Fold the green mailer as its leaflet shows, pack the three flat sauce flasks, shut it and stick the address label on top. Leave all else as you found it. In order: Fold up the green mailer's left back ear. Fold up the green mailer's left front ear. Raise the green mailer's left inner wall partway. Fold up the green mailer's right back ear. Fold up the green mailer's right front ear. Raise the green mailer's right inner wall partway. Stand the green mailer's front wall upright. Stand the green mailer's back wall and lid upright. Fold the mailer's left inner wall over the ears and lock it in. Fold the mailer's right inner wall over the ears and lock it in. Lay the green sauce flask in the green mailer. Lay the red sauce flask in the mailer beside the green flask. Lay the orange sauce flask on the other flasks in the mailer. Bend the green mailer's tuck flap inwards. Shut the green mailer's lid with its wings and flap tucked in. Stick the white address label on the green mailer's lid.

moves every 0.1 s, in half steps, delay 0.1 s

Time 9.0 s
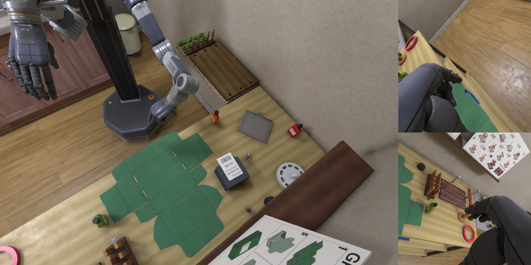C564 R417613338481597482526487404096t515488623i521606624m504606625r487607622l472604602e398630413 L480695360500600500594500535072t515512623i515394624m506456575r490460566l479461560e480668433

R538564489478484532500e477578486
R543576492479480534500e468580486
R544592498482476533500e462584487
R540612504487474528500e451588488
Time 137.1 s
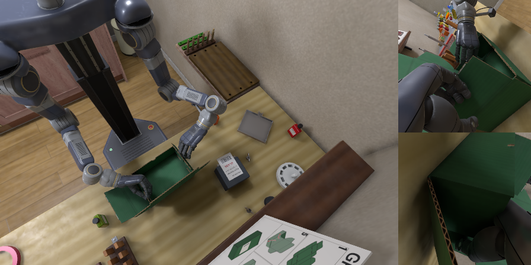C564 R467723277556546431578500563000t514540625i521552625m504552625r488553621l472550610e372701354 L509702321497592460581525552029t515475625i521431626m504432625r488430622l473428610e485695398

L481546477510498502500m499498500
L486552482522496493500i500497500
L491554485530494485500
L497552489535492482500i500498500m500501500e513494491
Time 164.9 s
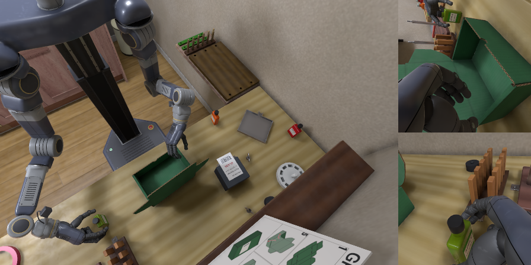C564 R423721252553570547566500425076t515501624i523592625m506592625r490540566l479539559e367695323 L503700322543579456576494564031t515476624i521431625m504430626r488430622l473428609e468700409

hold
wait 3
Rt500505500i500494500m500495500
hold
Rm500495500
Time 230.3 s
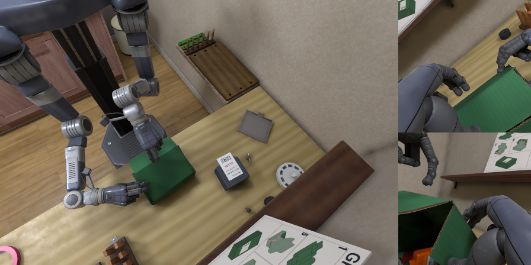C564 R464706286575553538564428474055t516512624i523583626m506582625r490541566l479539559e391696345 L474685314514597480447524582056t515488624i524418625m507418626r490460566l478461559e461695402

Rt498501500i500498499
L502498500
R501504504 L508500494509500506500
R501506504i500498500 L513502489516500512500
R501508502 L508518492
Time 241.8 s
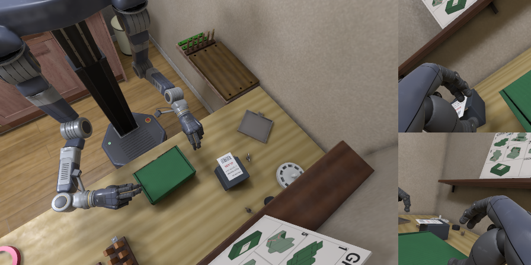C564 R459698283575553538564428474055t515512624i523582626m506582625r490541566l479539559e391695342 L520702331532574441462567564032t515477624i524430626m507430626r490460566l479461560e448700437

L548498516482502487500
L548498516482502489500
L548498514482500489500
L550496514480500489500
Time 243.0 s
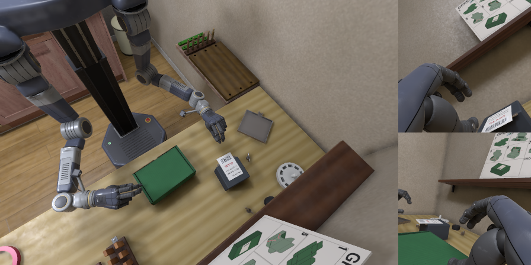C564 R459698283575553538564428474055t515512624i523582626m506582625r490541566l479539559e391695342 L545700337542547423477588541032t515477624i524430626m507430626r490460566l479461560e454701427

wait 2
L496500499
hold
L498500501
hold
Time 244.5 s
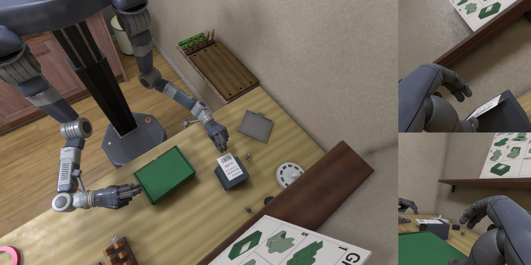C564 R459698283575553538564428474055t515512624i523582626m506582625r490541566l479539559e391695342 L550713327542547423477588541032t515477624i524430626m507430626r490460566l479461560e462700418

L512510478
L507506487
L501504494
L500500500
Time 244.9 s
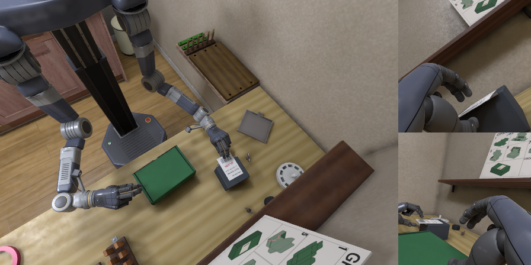C564 R459698283575553538564428474055t515512624i523582626m506582625r490541566l479539559e391695342 L553715323542547423477588541032t515477624i524430626m507430626r490460566l479461560e464699414

hold
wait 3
Lt500496500i500506500m500506500
hold
Lt500496500i500507499m500506499
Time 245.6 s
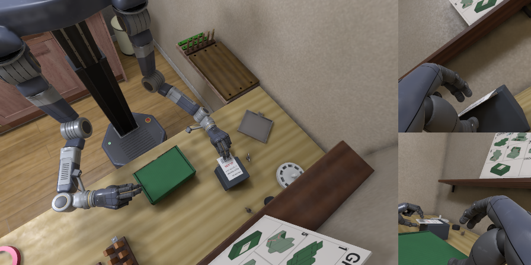C564 R459698283575553538564428474055t515512624i523582626m506582625r490541566l479539559e391695342 L553715323542547423477588541028t515475624i524433626m507433626r490460566l479461560e464699414

Lt500496500i500507499m500506499
Lt500496500i500506500m500505500
Lt500496500m500504500
Lt500496500i500504500m500505500
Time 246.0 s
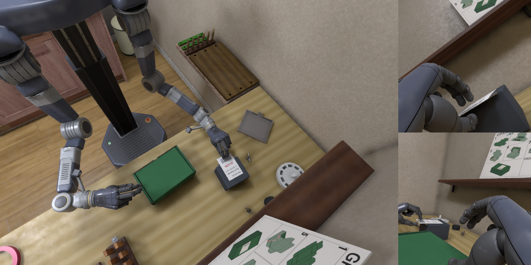C564 R459698283575553538564428474055t515512624i523582626m506582625r490541566l479539559e391695342 L553715323542547423477588541015t515470624i524441625m507440625r490460566l479461560e464699414

Lt500496500i500506500m500505500
Lt500496500m500505500
Lt500496500i500506500m500505500
Lt500496500m500505500
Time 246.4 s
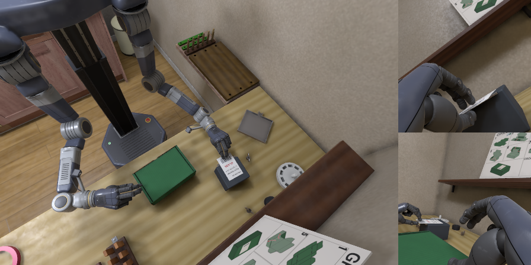C564 R459698283575553538564428474055t515512624i523582626m506582625r490541566l479539559e391695342 L553715323542547423477588541005t515465624i524446626m507445625r490460566l479461560e464699414

Lt500496500
Lt500499499m499501499
Lt501491497i498506498m499503498r500500498l500500499
Lt501483494i497509496m499507496r500500497l501500497
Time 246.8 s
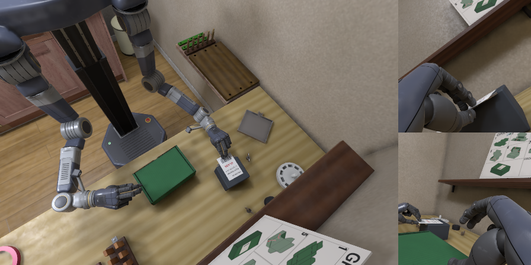C564 R459698283575553538564428474055t515512624i523582626m506582625r490541566l479539559e391695342 L553715323542547423477588541001t515464624i524448626m506448625r490460566l479461560e464699414

Lt502479492i497511495m499509495
Lm499509495r500500497l501499497
Li497512495m499510494r500500497l501500498e497498487
Lm500510495l500500498e493496478
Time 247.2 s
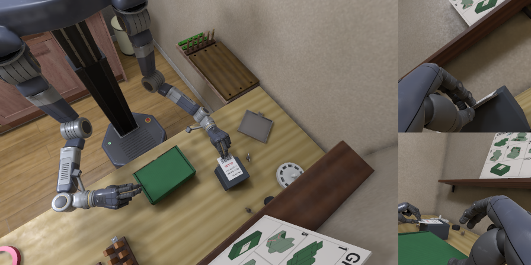C564 R459698283575553538564428474055t515512624i523582626m506582625r490541566l479539559e391695342 L553715323542547422477588541000t515461624i524449625m505449625r490460563l479460556e464698413

Lr500500497l500500498e490496475
Ll500500498e490494473
Le491494471
Lr500499497l500499498e491492469
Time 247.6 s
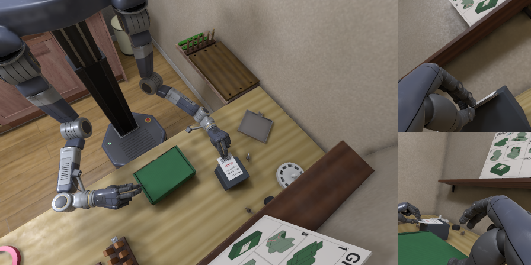C564 R459698283575553538564428474055t515512624i523582626m506582625r490541566l479539559e391695342 L553715323543546422477589541000t516461624i524450625m508449625r491460560l479460554e461697408

Le491490469
Le492488467
Le493488463
Lr499499499l500499499e493486461
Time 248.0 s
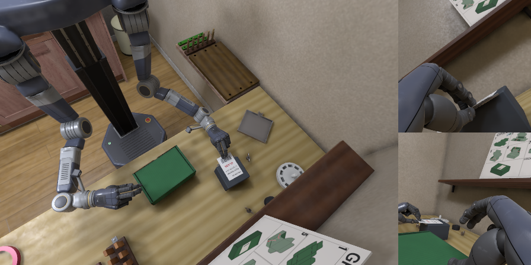C564 R459698283575553538564428474055t515512624i523582626m506582625r490541566l479539559e391695342 L553715323543546422477589541000t516461624i524450625m508449625r491459557l479459552e459695401

Le495482460
Le498480458
Lr500498499e500478457
Le502476457
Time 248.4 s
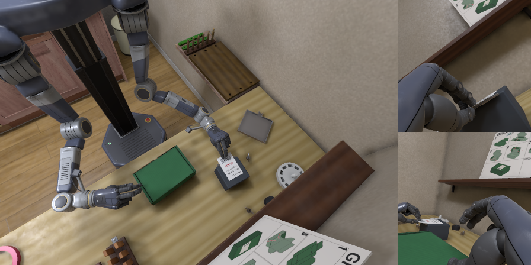C564 R459698283575553538564428474055t515512624i523582626m506582625r490541566l479539559e391695342 L553715323543546422477589540000t516461624i524450625m508449625r490458556l478458551e458691393

Le505472456
Rt500501500i500499500m500499500 Le509470457
R501498502497498503500t500509500i500491500m500491500 L498498501e506476466
R506498501494494507500t500512500i500488500m500488500 L498492501
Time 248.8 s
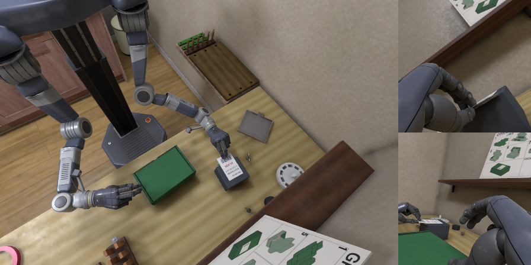C564 R459698283575554538564428474054t515512624i523581626m506581625r490541566l479539559e391695342 L553715323543546422477589540000t516461624i524450625m508449625r490457556l478458551e459685384

R512496501489490512500t500511500i500488500m500488500 L498478501
R516494500484486517500t500503500m500495500 L495462505
R516494500481484518500t500503500m500497500 L493444511
R516494502479484518500t500503500 L492432515
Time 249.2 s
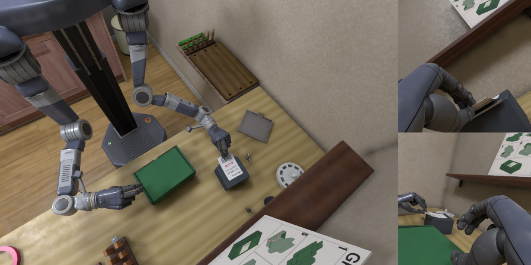C564 R462698282566564539573433487031t515523624i523568626m506569625r490541566l479539559e394692336 L552709323542547423477588541000t515460623i524450625m508450625r490457556l478458551e455685384

R518494502479484520500t501505499i500497499m500497499 L488422516
R518496502481486520500t500502500i501500500m500499500 L481414520e470496497
R518496500481486518500 L462428511e453496499
R518496502481484518500i500501500 L437454495498496500500e433496506
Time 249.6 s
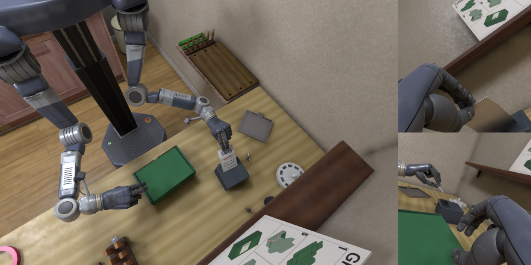C564 R465698282551578535583444505025t515526624i524567625m506567625r490541566l479539559e397688330 L549692327543547423477588541000t515460623i524450625m508450625r490457556l478458551e447685384

R518494502479484520500 L414476481e412492514
R518494502479484520500 L402490470500494498500e404482516
R520496503481484518500 L397498467500492500500e402472515
R520498503481486518500 L396502464500494500500e404462514
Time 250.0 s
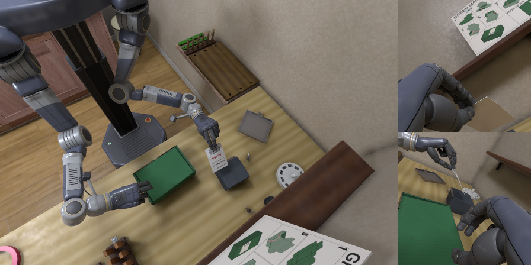C564 R469697282535590528588459523026t515526624i524567625m506567625r490541566l479539559e400683325 L531687322546547425476588540000t515460623i524450625m508450625r490457556l478458551e426681387

R520496503481486518500 L397502465500494500500e412454516
R519496505481484520500 L397500467500494500500e418448517
R519496505479484520500 L395500466500494500500e424444516
R519498505479484518500 L397500467500494500500e431438512
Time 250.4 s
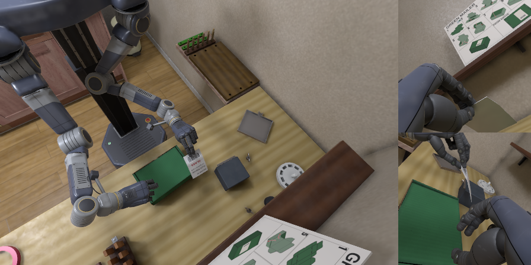C564 R473697282518597517589476538026t515526624i524567625m506567625r490541566l479539559e404678321 L508688314550547427474588539000t515460623i524450625m508450625r490457556l478458551e407670391

R519498505481484518500 L397500467500494500500t502483493i497510496m497510494
R519498505481486518500 L399500467500494500500
R517496504482488516500 L413500470500496500500
R514498503486490513500 L433500479502496500500
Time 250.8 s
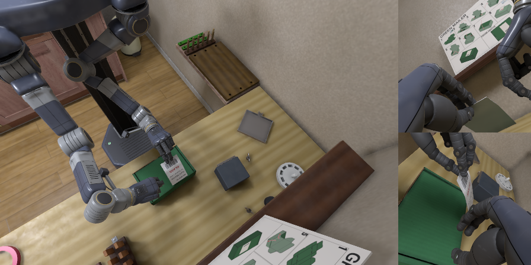C564 R476697282504600504586495550026t515526624i524567625m506567625r490541566l479539559e409672318 L486688307553547429472588537000t515460623i524450625m503450624r490457556l478458551e395655393

R509498504492494508500 L462500489m502508495
R503498503 L484500496
hold
hold
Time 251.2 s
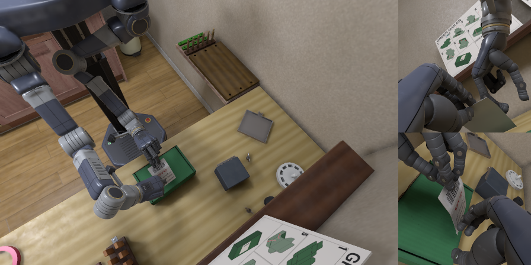C564 R478697281498600499584502554026t515526624i524567625m506567625r490541566l479539559e410670317 L479688304554547431471588538000t515460623i524451625m504450624r490457556l478458551e393651393

hold
hold
hold
L503498505
hold
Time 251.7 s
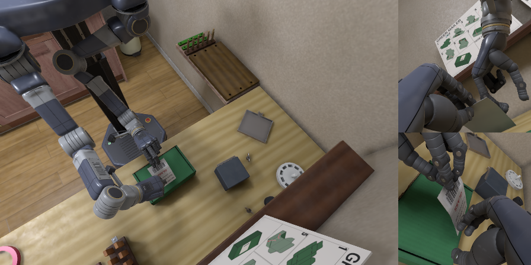C564 R478697281498600499584502554026t515526624i524567625m506567625r490541566l479539559e410670317 L479688304554547430471588538000t515460623i524451625m504450624r490457556l478458551e394651393

Li496511495m501509495
hold
hold
R501498504
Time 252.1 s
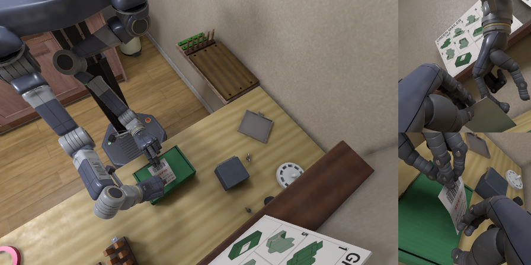C564 R478697281498600499584502554026t515526624i524567625m506567625r490541566l479539559e410670317 L479688304554547430471588538000t515460623i523451625m507450625r490457556l478458551e393651393

R502498507 L503498505 B500499500
R504498507 L504498507 B501498500
R504500509 L506498510 B501496500
R506500510500498500500 L506500510 B501494500
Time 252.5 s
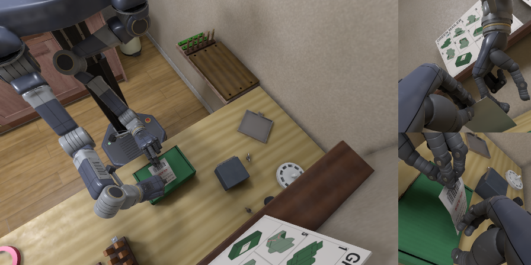C564 R478697282498600499584502554026t515526624i524567625m506567625r490541566l479539559e410671317 L479688305554547430471588538000t515460623i523451625m507450625r490457556l478458551e393651392

R509500515 L507500512 B501493500
R510496517 L508500516 B502491500
R512498519 L514500520 B502490500
R514498520 L516498520 B503489500
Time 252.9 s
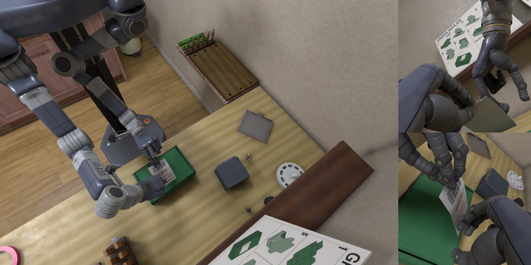C564 R478697282498600499584502554026t515526624i524567625m506567625r490541566l479539559e408671315 L479688305554547430471588538000t515460623i523451625m507450625r490457556l478458551e391653391

R516500520 L516498520 B503488500
R517498523 L517500523 B503487500
R517498525 L517500525 B503486500
R518498527 L518498527 B503485500
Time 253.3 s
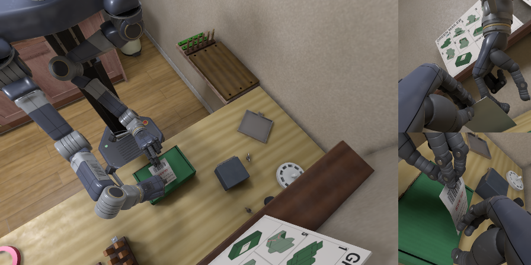C564 R478697282498600499584502554026t515526624i524567625m506567625r490541566l479539559e406672313 L480689304554548430471588538000t515460623i523451625m507450625r490457556l478458551e387656388

R520498528 L519498525 B503485500
R521500526 L521498526 B503485500
R520500528 L520500528 B504484500
R520500528 L520500528 B504484500
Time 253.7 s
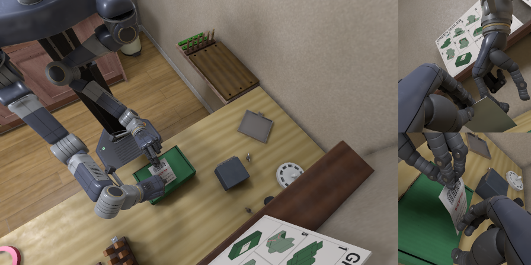C564 R478697282498600499584502554026t515526624i524567625m506567625r490541566l479539559e404672310 L480688305554547430471588538000t515460623i523451625m507450625r490457556l478458551e384660384

R518498527 L520498528 B503484500
R520498528 L520498528 B503484500
R520498528 L518498527 B503484500
R519498525 L519498525 B503485500
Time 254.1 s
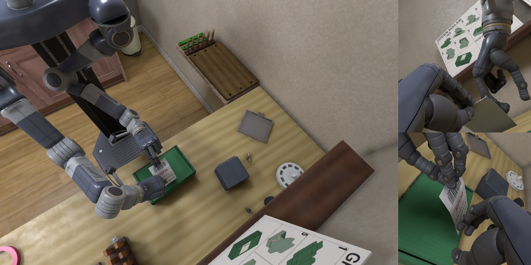C564 R478697282498600499584502554026t515526624i524567625m506567625r490541566l479539559e401672307 L479688305554547430471588538000t515460623i523451625m507450625r490457556l478458551e380663381

R517500525 L519500523 B503486500
R515500522 L517500523t502484494 B503487500
R515498522 L515500522e508518508 B503488500
R514498520 L514500520 B503489500
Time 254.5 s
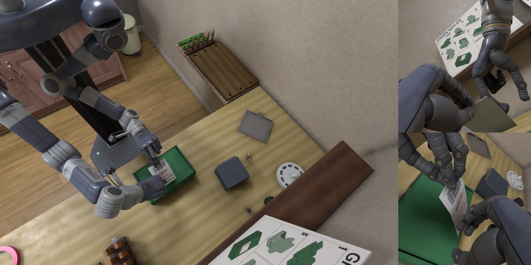C564 R478697282498600499584502554026t515526624i524567625m506567625r490541566l479539559e399672304 L479688304554547430471588538000t515460623i523451625m507450625r490457556l478458551e378667378

R512498517 L512498517 B502491500
R511498515 L511498515 B501492500
R509498515 L509498515 B501493500
R505498512 L505500514 B502494500
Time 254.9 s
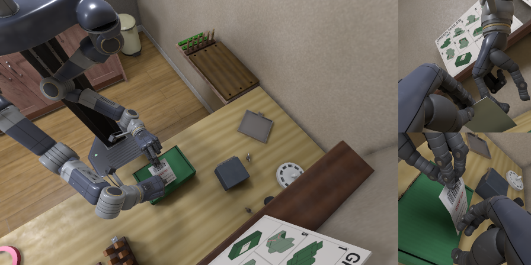C564 R478697282498600499584502554026t515526624i524567625m506567625r490541566l479539559e398672302 L479688304554547430471588538000t515460623i523451625m507450624r490457556l478458551e377669376

R504498507 L504500509 B501496500
R503500505
hold
hold
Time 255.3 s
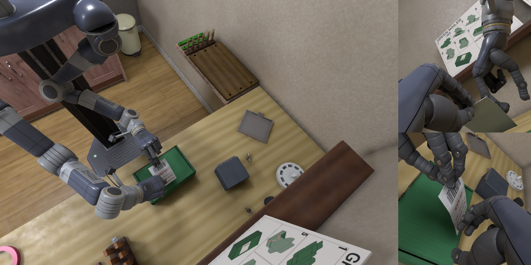C564 R478697282498600499584502554026t515526624i524567625m506567625r490541566l479539559e397672302 L479688304554547430471588538000t515460623i523451625m507450624r490457556l478458551e376669375

hold
hold
hold
R503500505 L498510500e504498491
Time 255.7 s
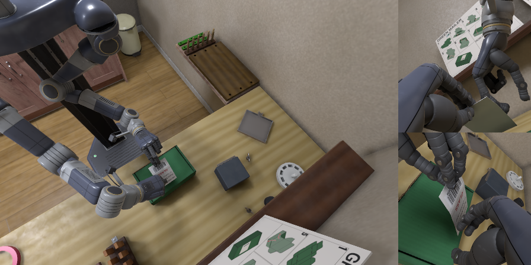C564 R478697282498600499584502554026t515526624i524567625m506567625r490541566l479539559e397672302 L479688305554547430471588537000t515460623i523451625m507450624r490457556l478458551e376669375

R508502510 L498522500e507496481
R517508516 L498534501e509494473
R524512520 L498542501e511500480
R527512523500502500500 L495536505e510504492
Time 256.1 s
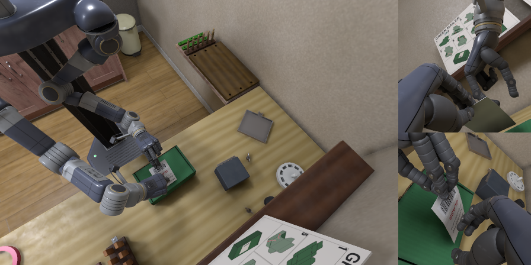C564 R482699285498600499584502554026t515526624i524567625m506567625r490541566l479539559e399671303 L479695304554547430471588537000t515460623i523451625m507450624r490457556l478458551e378668371

R525512523 L491528512e504504501
R518508519 L488526516e501504502
R512506511 L488526514
R508512510 L489524512
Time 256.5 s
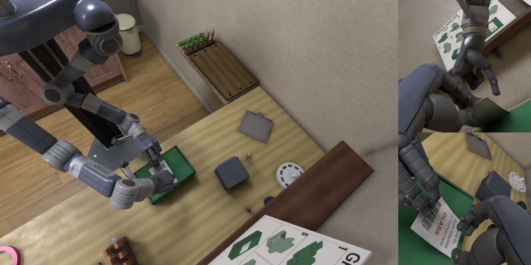C564 R486701288498600500584502554026t515526624i524567625m506567625r490541566l479539559e401670304 L477702307554547430471588537000t515460623i523451625m507450624r490457556l478458551e378669371

R507524512 L491524512
R509538515 L491526510505502503500
R508544516 L494524507512502509500
R505536514 L497520503521500515500e494478482
